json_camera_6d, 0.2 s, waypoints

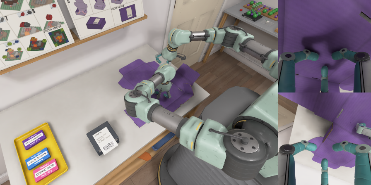R 164 -184 1036, -15 46 88, -77 51 -39, 45, tips 0 -31 133, 26 15 132, -26 15 133. L 148 2 1025, 4 45 89, -99 12 -2, 38, tips 0 27 130, 21 -13 129, -25 -15 132. Base. Camera 1624, 2 -59 -80
{"right": {"position": [0.164, -0.184, 1.036], "rotation": [0.624, 0.731, -0.276, -0.768, 0.507, -0.393], "gripper": 0.045, "thumb": [0.000, -0.031, 0.133], "index": [0.026, 0.015, 0.132], "middle": [-0.026, 0.015, 0.133]}, "left": {"position": [0.148, 0.002, 1.025], "rotation": [0.122, 0.882, -0.454, -0.992, 0.124, -0.024], "gripper": 0.038, "thumb": [0.000, 0.027, 0.130], "index": [0.021, -0.013, 0.129], "middle": [-0.025, -0.015, 0.132]}, "base": [0.000, 0.000, 0.000]}

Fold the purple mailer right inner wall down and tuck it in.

{"right": {"position": [0.164, -0.183, 1.036], "rotation": [0.622, 0.735, -0.270, -0.768, 0.505, -0.394], "gripper": 0.044, "thumb": [0.000, -0.031, 0.133], "index": [0.026, 0.015, 0.133], "middle": [-0.026, 0.015, 0.133]}, "left": {"position": [0.150, 0.009, 1.030], "rotation": [0.124, 0.881, -0.457, -0.991, 0.131, -0.017], "gripper": 0.042, "thumb": [0.000, 0.029, 0.132], "index": [0.025, -0.015, 0.132], "middle": [-0.025, -0.015, 0.132]}, "base": [0.000, 0.000, 0.000]}
